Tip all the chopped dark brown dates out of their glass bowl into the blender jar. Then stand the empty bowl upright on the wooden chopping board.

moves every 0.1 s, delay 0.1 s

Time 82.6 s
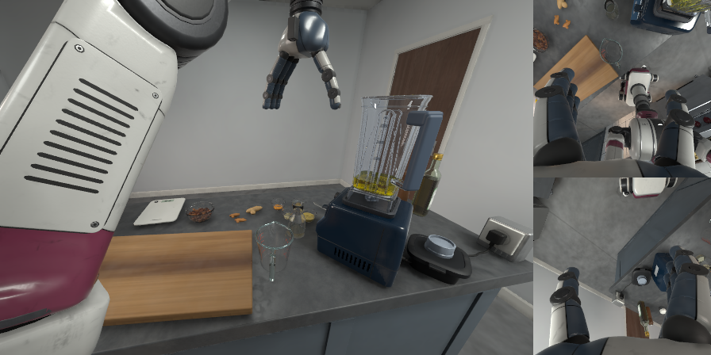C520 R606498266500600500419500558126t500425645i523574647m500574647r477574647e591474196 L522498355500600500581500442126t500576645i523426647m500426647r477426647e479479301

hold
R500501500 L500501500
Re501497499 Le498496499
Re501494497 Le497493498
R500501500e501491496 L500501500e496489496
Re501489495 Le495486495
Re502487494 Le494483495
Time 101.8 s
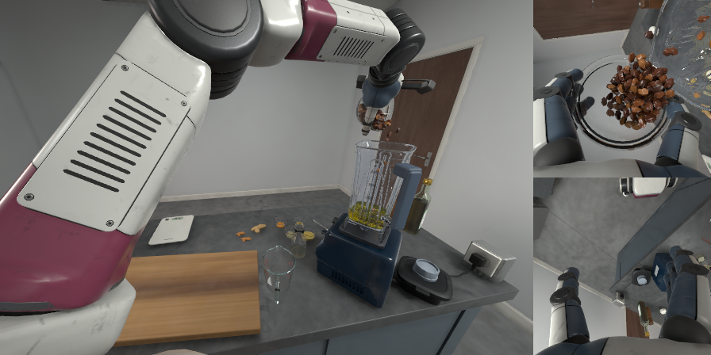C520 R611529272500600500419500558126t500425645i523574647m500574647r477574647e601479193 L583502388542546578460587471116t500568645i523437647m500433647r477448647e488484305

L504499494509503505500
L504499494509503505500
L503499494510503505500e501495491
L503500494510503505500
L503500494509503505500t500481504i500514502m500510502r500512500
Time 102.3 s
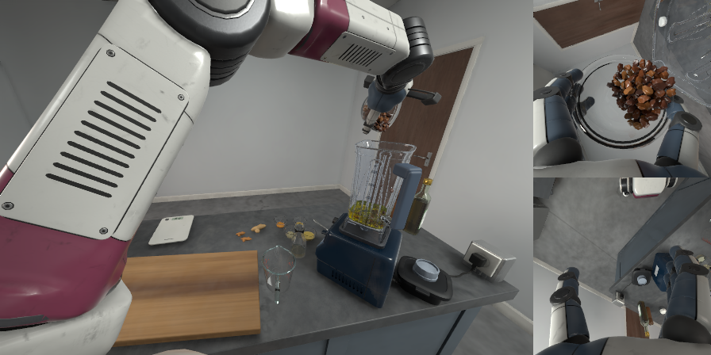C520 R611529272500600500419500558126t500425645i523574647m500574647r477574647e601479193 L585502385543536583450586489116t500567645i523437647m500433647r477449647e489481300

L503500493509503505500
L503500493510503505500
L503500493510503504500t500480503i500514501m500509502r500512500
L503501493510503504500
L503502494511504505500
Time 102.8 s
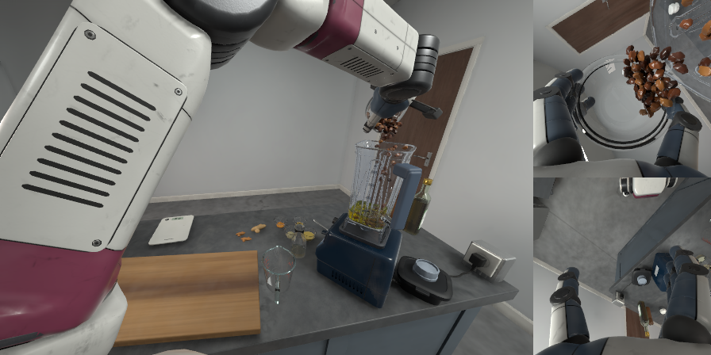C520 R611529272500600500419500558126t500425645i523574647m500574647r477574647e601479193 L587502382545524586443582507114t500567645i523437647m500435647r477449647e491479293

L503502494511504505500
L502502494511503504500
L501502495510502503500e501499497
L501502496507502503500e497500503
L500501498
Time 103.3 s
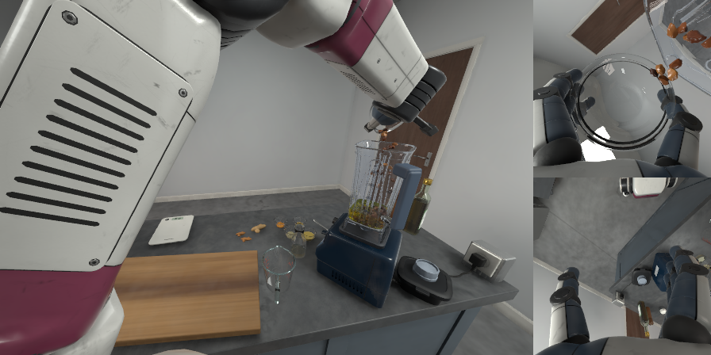C520 R611529272500600500419500558126t500425645i523574647m500574647r477574647e601479193 L588503379549511586438574526112t500565645i523437646m500435647r477450647e494478287

L500500499501501500500
hold
hold
hold
hold
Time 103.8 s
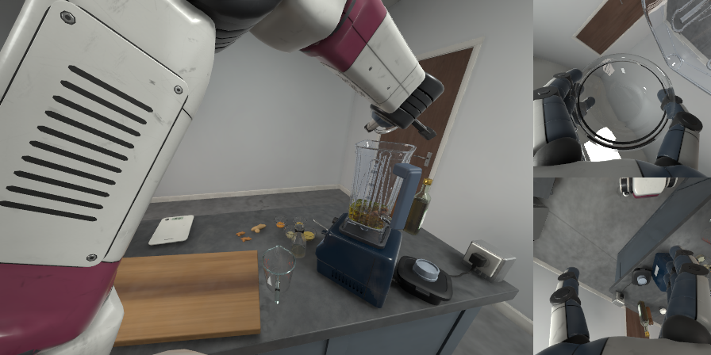C520 R611529272500600500419500558126t500425645i523574647m500574647r477574647e601479193 L588503378551509586438572529112t500565645i523437646m500435647r477450647e493478288

hold
hold
hold
hold
hold
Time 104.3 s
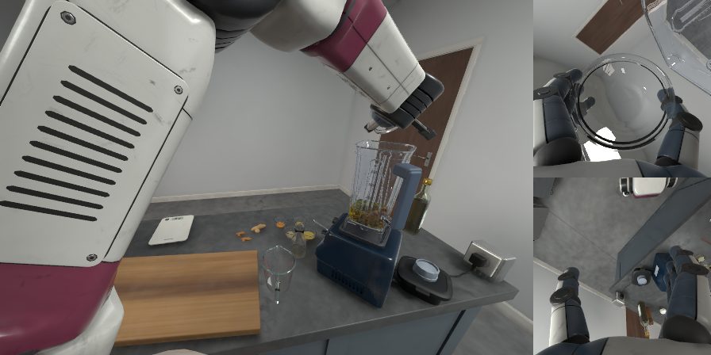C520 R611529272500600500419500558126t500425645i523574647m500574647r477574647e601479193 L588503378550509586438572529112t500565645i523437646m500435647r477450647e493478288

hold
hold
hold
hold
hold
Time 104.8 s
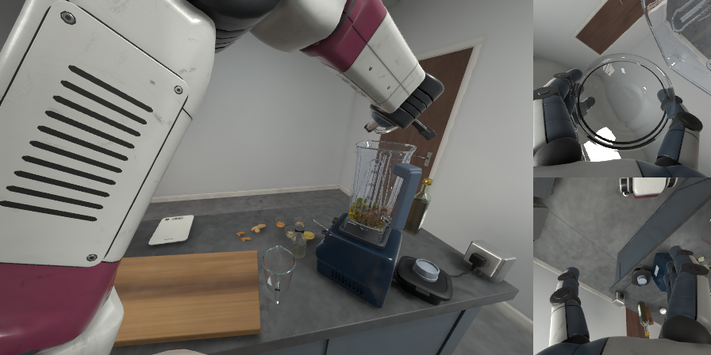C520 R611529272500600500419500558126t500425645i523574647m500574647r477574647e601479193 L588503378550509586438572529112t500565645i523437646m500435647r477450647e493478288

hold
hold
hold
hold
hold
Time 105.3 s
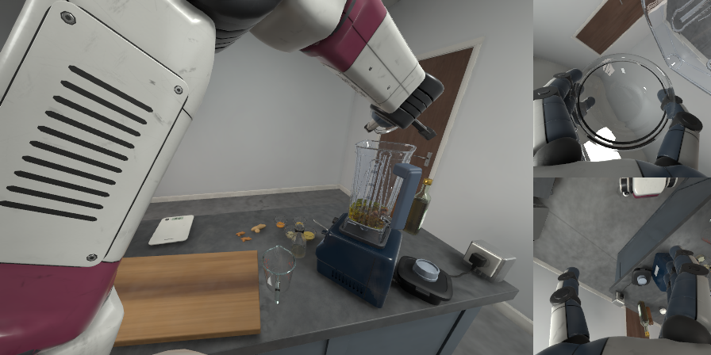C520 R611529272500600500419500558126t500425645i523574647m500574647r477574647e601479193 L588503378550509586438572529112t500565645i523437646m500435647r477450647e493478288

hold
hold
hold
hold
hold
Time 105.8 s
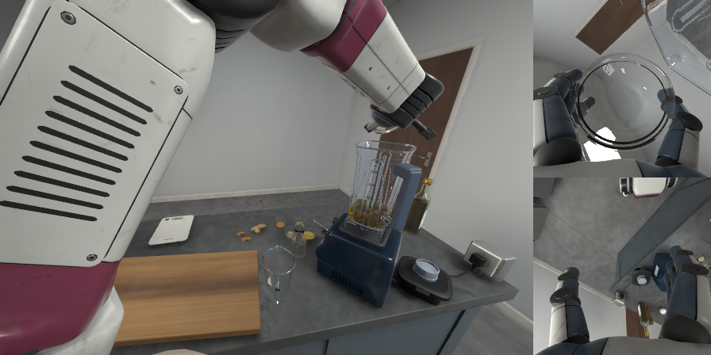C520 R611529272500600500419500558126t500425645i523574647m500574647r477574647e601479193 L588503378550509586438572529112t500565645i523437646m500435647r477450647e493478288

hold
hold
hold
hold
hold
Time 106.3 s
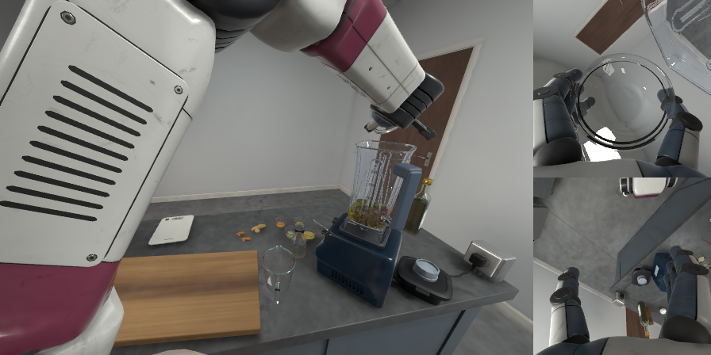C520 R611529272500600500419500558126t500425645i523574647m500574647r477574647e601479193 L588503378550509586438572529112t500565645i523437646m500435647r477450647e493478288

hold
hold
hold
hold
hold
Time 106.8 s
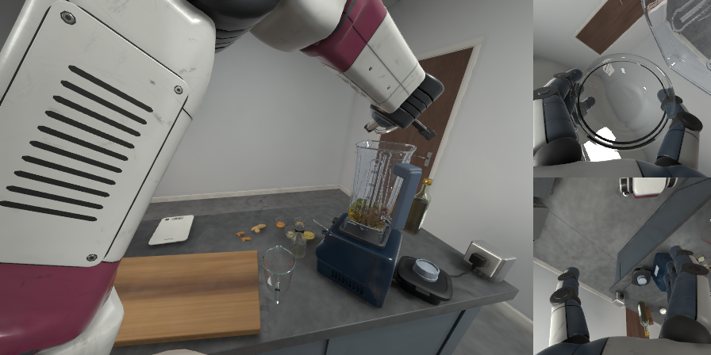C520 R611529272500600500419500558126t500425645i523574647m500574647r477574647e601479193 L588503378550509586438572529112t500565645i523437646m500435647r477450647e493478288

hold
hold
hold
hold
hold
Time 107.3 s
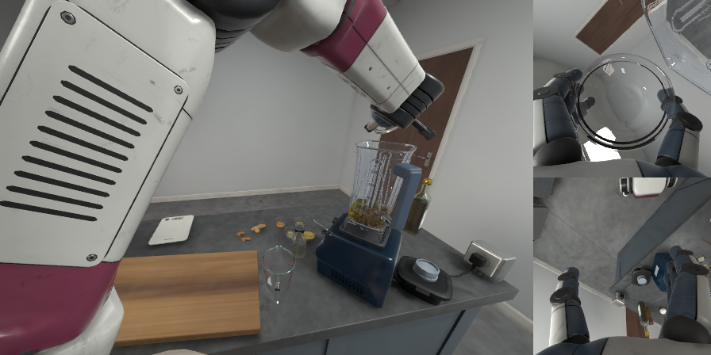C520 R611529272500600500419500558126t500425645i523574647m500574647r477574647e601479193 L588503378550509586438572529112t500565645i523437646m500435647r477450647e493478288

hold
hold
hold
hold
hold
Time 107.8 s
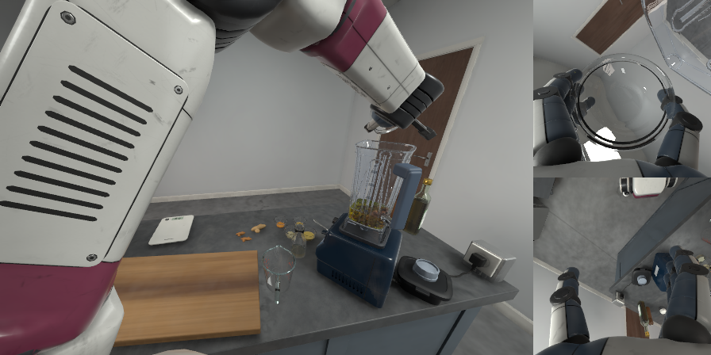C520 R611529272500600500419500558126t500425645i523574647m500574647r477574647e601479193 L588503378550509586438572529112t500565645i523437646m500435647r477450647e493478288

hold
hold
hold
hold
hold
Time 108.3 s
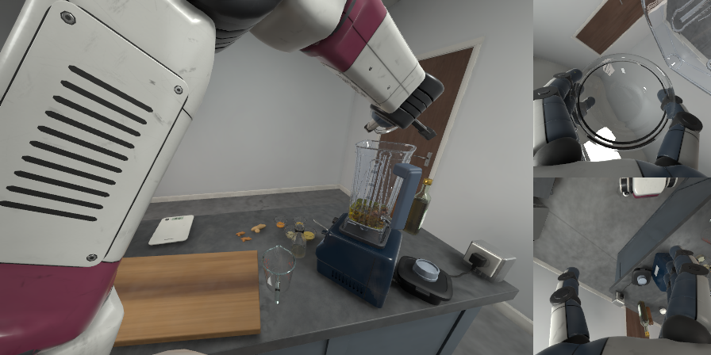C520 R611529272500600500419500558126t500425645i523574647m500574647r477574647e601479193 L588503378550509586438572529112t500565645i523437646m500435647r477450647e493478288

hold
hold
hold
hold
hold
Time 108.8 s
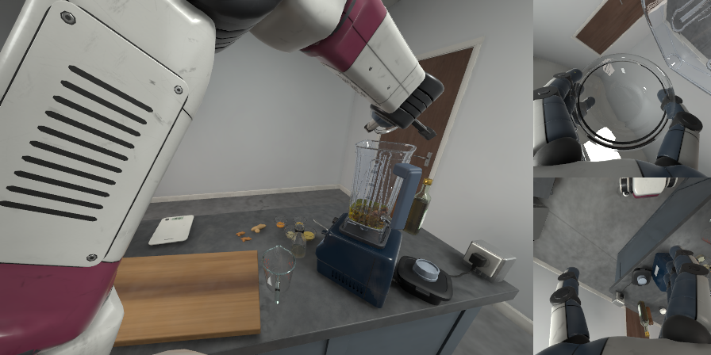C520 R611529272500600500419500558126t500425645i523574647m500574647r477574647e601479193 L588503378550509586438572529112t500565645i523437646m500435647r477450647e493478288

hold
hold
hold
hold
hold
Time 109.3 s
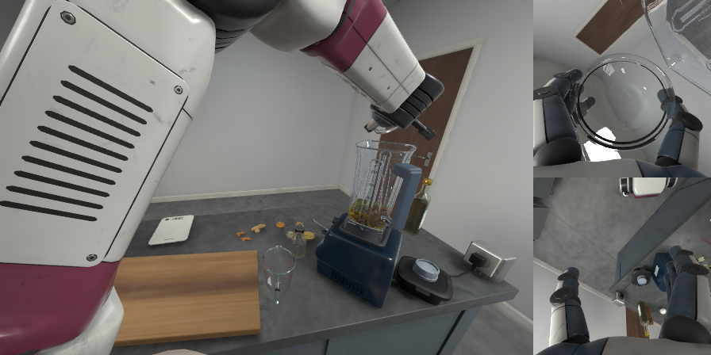C520 R611529272500600500419500558126t500425645i523574647m500574647r477574647e601479193 L588503378550509586438572529112t500565645i523437646m500435647r477450647e493478288

hold
hold
hold
L497499503500499499500
L493498507499499498500
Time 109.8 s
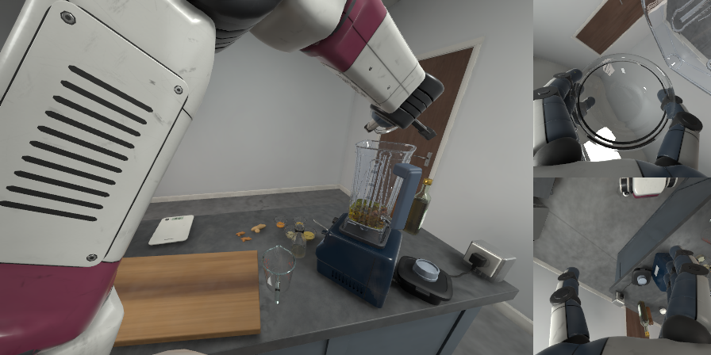C520 R611529272500600500419500558126t500425645i523574647m500574647r477574647e601479193 L588503378550509586438572529112t500565645i523437646m500435647r477450647e493478288

L488498512497498496500
L484499517495498494500
L476501523493497492500
L468503528492496490500
L462507531491495488500
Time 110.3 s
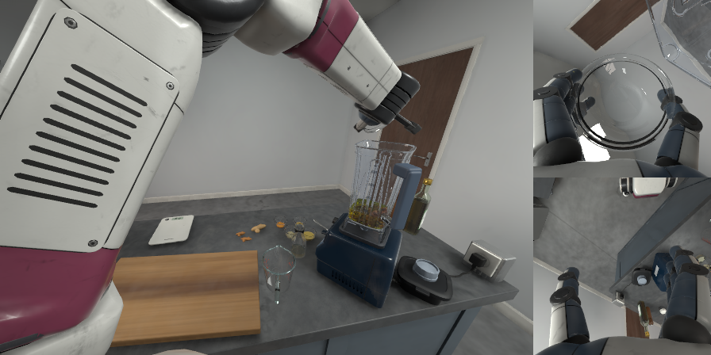C520 R611529272500600500419500558126t500425645i523574647m500574647r477574647e601479193 L581503386548510587443580522112t500565645i523437646m500435647r477450647e488477293

L458512531490495486500
L456517529489495486500
L455520527489494487500
L456522524490494487500
L456524521490495487500
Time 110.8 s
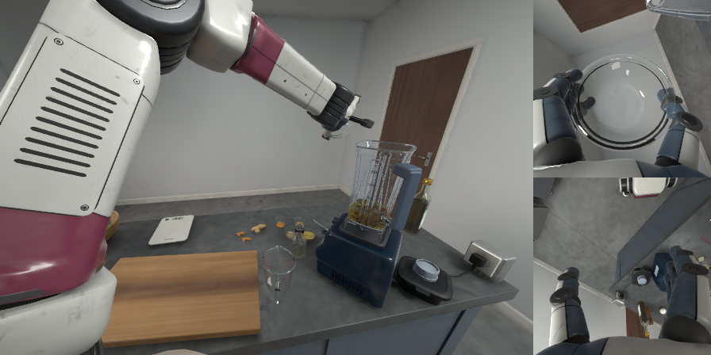C520 R611529272500600500419500558126t500425645i523574647m500574647r477574647e601479193 L559510401543516589463593501112t500565645i523437646m500435647r477450647e471478306

L456527518489495486500
L456529515489494486500
L457531513489494487500
L457532511490495487500
L457533508490495487500
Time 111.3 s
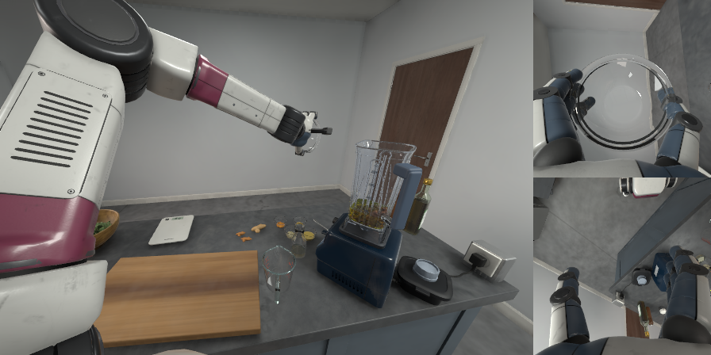C520 R611529272500600500419500558126t500425645i523574647m500574647r477574647e601479193 L535525411539523589489597479112t500565645i523437646m500435647r477450647e450485318

L457534506489494487500
L459535504489494486500e460524510
L460537502489495486500e460527508
L461538500489495487500
L461539498489495487500
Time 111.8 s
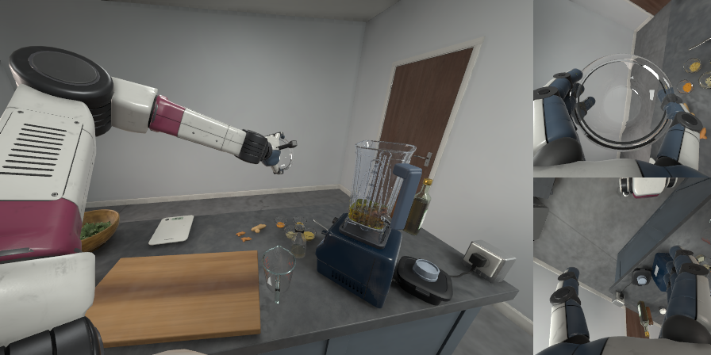C520 R611529272500600500419500558126t500425645i523574647m500574647r477574647e601479193 L513544414537531587516591461112t500565645i523437646m500435647r477450647e427498325

L462540496490494487500
L463541494490494487500e455552501
L466541491489495487500e453567498
L466542490489495486500e456574492
L467542489490495486500e461577485
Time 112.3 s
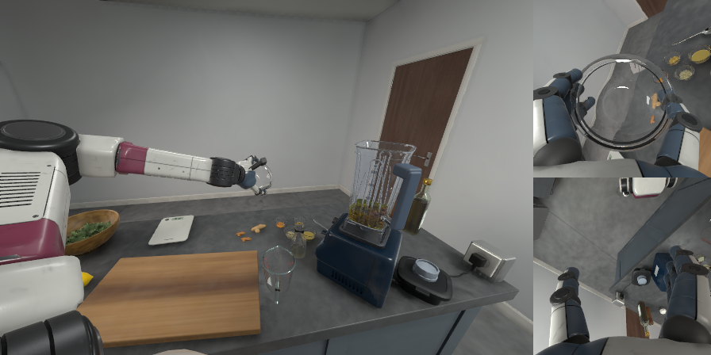C520 R611529272500600500419500558126t500425645i523574647m500574647r477574647e601479193 L493566411537539584541575447112t500565645i523437646m500435647r477450647e403524326

L468543487490494487500
L469543485489494487500
L471543483489495486500
L473545481489495486500
L475545479490495487500
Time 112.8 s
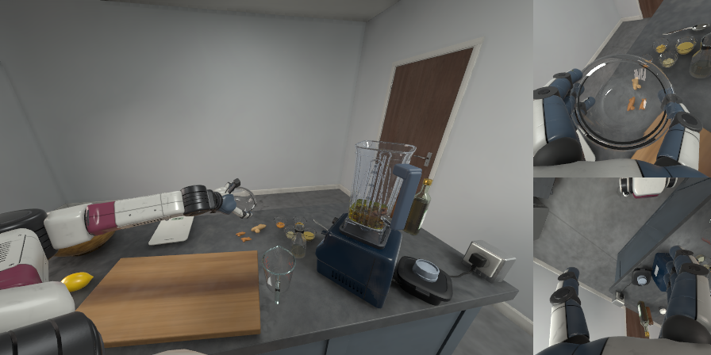C520 R611530272500600500419500558126t500425645i523574647m500574647r477574647e601479193 L476589404540546580562550440112t500565645i523437646m500435647r477450647e387562314

L478544478490495487500e493550460
L480545476489494486500
L482545474489494486500
L483545473490495487500
L487543473491496489500
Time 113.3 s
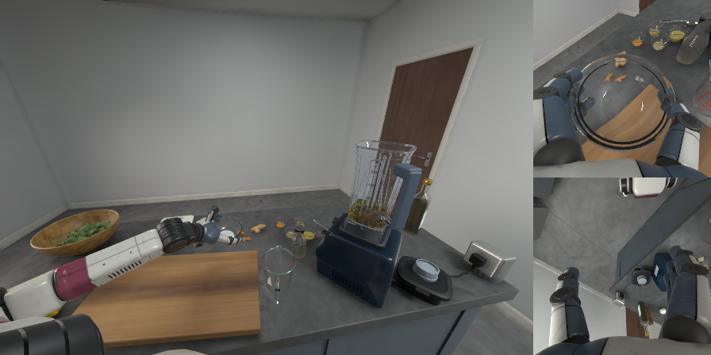C520 R611529272500600500419500558126t500425645i523574647m500574647r477574647e601479193 L465613392544550574577520440112t500565645i523437646m500435647r477450647e383586292

L491538474493497492500
L495530478496498496500
L497522483
L499514490499500500500
L499508494
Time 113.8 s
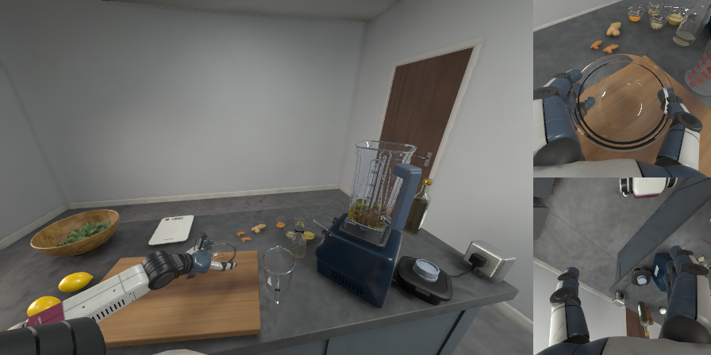C520 R611529272500600500419500558126t500425645i523574647m500574647r477574647e601479193 L460631379547552572582505443112t500565645i523437646m500435647r477450647e383596276

hold
hold
hold
L500500500
hold
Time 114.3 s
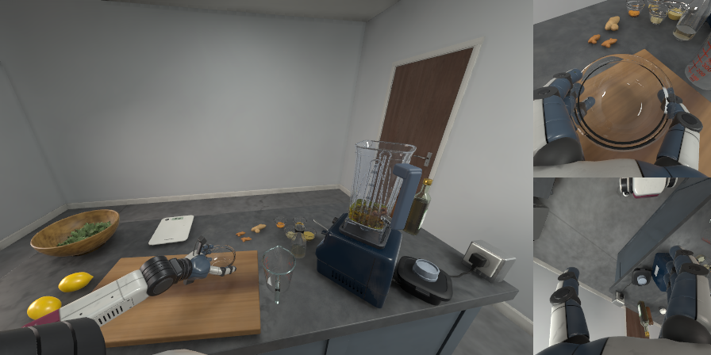C520 R611529272500600500419500558126t500425645i523574647m500574647r477574647e601479193 L460634378547552571582504443112t500565645i523437646m500435647r477450647e383596274

hold
hold
hold
hold
hold
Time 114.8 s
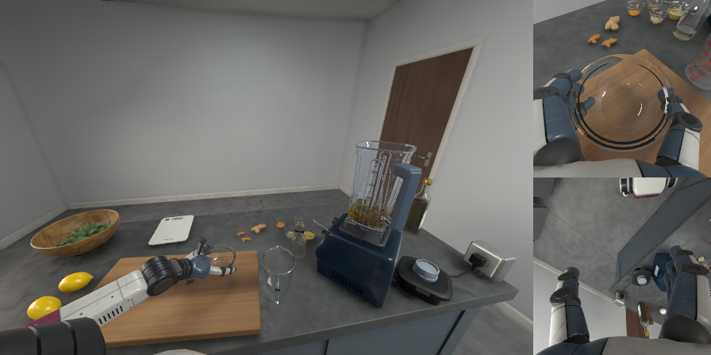C520 R611529272500600500419500558126t500425645i523574647m500574647r477574647e601479193 L460634378547552571582504443112t500565645i523437646m500435647r477450647e383596275

hold
hold
hold
hold
hold
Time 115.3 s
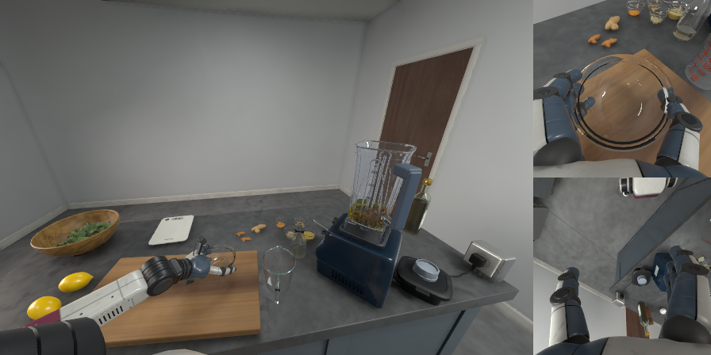C520 R611529272500600500419500558126t500425645i523574647m500574647r477574647e601479193 L460634378547552571582504443112t500565645i523437646m500435647r477450647e383596275

hold
L500501500
L500502500
L500503500
L500503500
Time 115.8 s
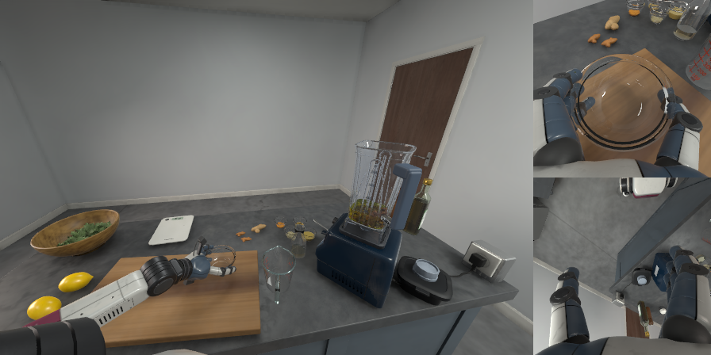C520 R611529272500600500419500558126t500425645i523574647m500574647r477574647e601479193 L460634378547552571582504443112t500565645i523437646m500435647r477450647e383596275

L500504499
L500505499
L500505500
L500499500i500515502m500510502
hold
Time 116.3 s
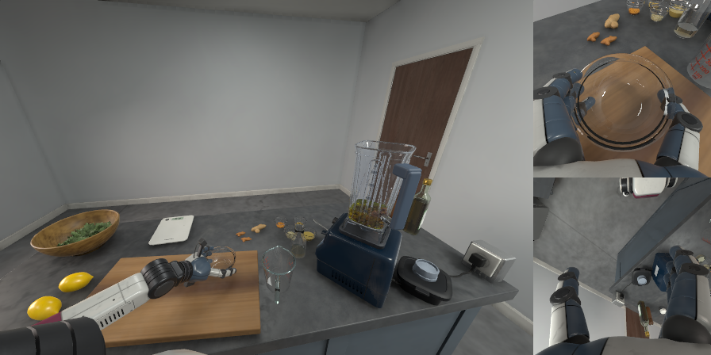C520 R611529272500600500419500558126t500425645i523574647m500574647r477574647e601479194 L460636378547552571582504443112t500564645i523437646m500434647r477450647e384597274

hold
hold
hold
hold
hold
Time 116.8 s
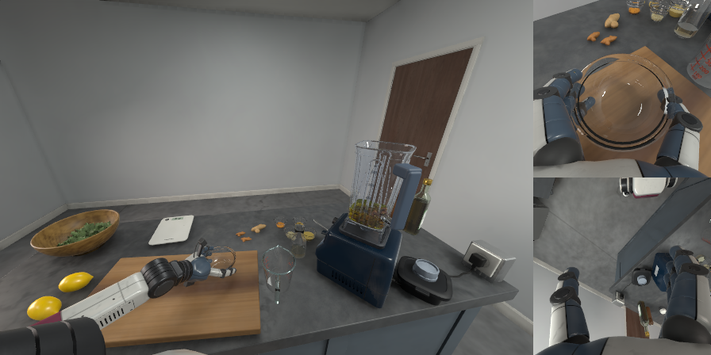C520 R611529272500600500419500558126t500425645i523574647m500574647r477574647e601479193 L460636378547552571582504443111t500564645i523437646m500435647r477450647e384597274

hold
hold
hold
L500500500t500486503i500512502m500507502r500510500
Lt500495501i500505501m500503501r500504500
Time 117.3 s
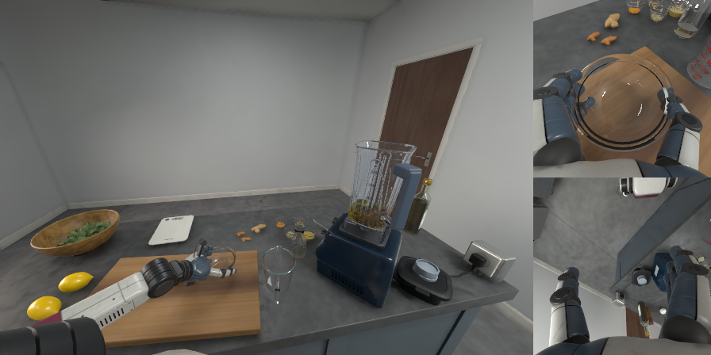C520 R611529272500600500419500558126t500425645i523574647m500574647r477574647e601479193 L460636378547552571582504443111t500564645i523437646m500435647r477450647e384597274

L500500500t500501500i500499500m500499500r500499500
Lt500501500i500498500m500498500r500498500
Lt500502500i500497500m500497500r500497500
Lt500502501i500496500m500497501r500496500
Lt500506502i500494501m500493500r500480500
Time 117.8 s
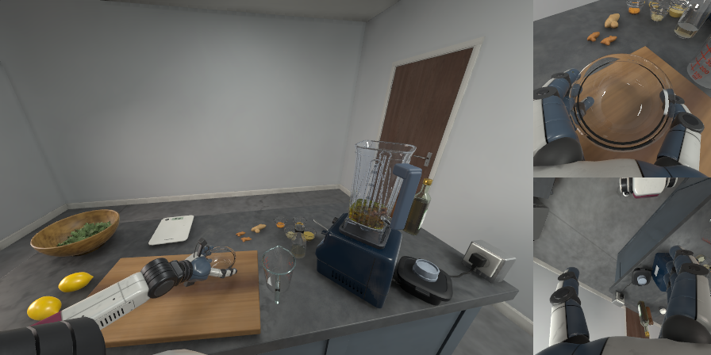C520 R611529272500600500419500558126t500425645i523574647m500574647r477574647e601479193 L460636378547552571582504443119t500568644i523434646m500431646r477448647e384597274

Lt500519494i500484496m500481492r500472496
Lt500523487i500481491m500476485r500471490
Lt500519486i500486492m500480486
Lt500508494i500493495m500494495
Lt500501500m500505503
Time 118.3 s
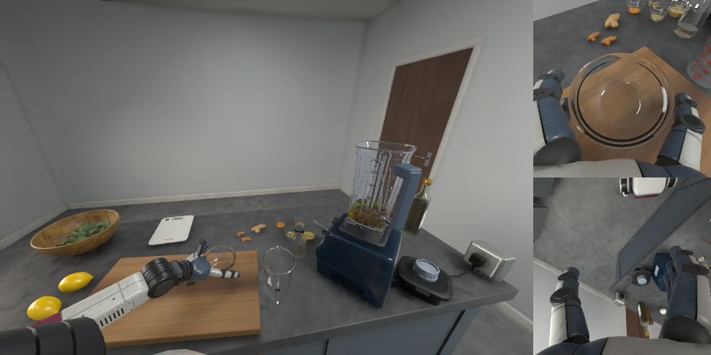C520 R611529272500600500419500558126t500425645i523574647m500574647r477574647e601479193 L460636378547552571582504443126t500589636i523414639m500407634r477415640e384597274

Lt500498502
hold
L500499500
L500492499
L499483498498500501500
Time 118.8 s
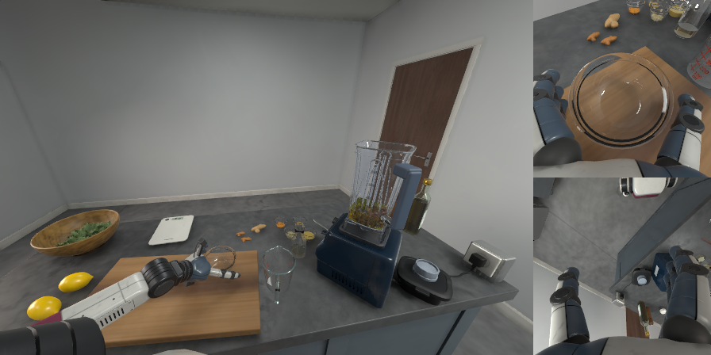C520 R611529272500600500419500558126t500425645i523574647m500574647r477574647e601479193 L460636378547552571582504443126t500590635i523412638m500411637r477412637e384597274

L498471498495500503500
L497462497492500505500
L497457496489500508500
L497456495486500509500
L498460495486500509500
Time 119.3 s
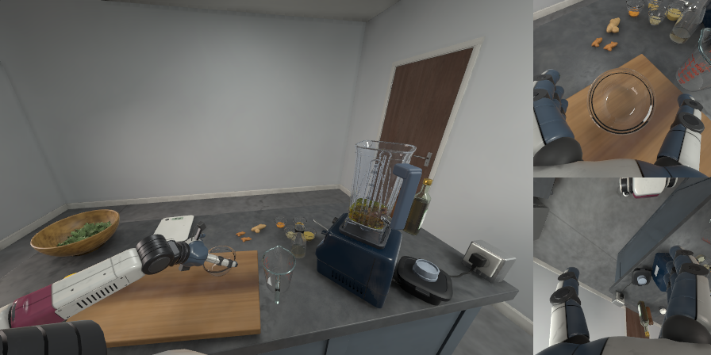C520 R611529272500600500419500558126t500425645i523574647m500574647r477574647e601479193 L459620376543563565582504442126t500590636i523412638m500411637r477412637e379586281

L498466496488500508500
L498474497491500506500
L498482498493500505500
L499490499
hold
